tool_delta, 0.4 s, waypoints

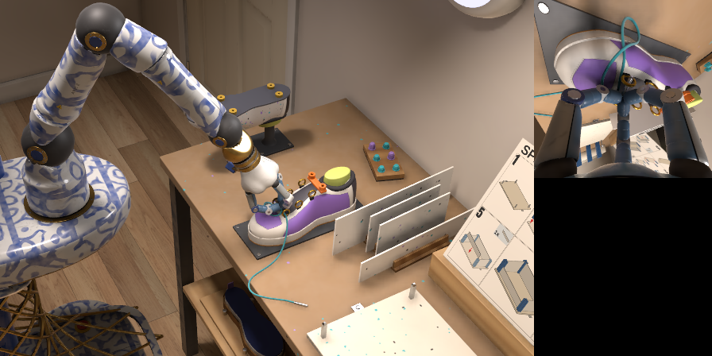R 57 1233 1362, 50 86 3, 81 -49 32, 0, tips 0 -11 133, 9 5 132, -3 2 133. Base. Camera 1313, 1 65 76, 100 -2 0

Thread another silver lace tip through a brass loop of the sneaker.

R512501503505531505501t500504497i495498497m505497496 B500500500
